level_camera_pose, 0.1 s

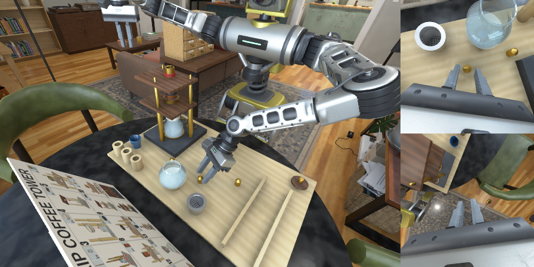R -267 192 747, 0 100 0, -100 0 -3, 17. L 28 501 387, -47 86 -19, -37 0 93, 35. Base. Camera 1296, 2 64 77, 100 -4 0
R433548437500600500400500497017 L507625347453586481463500593035 B500500500

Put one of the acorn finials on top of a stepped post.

L506628347453587482463500593035
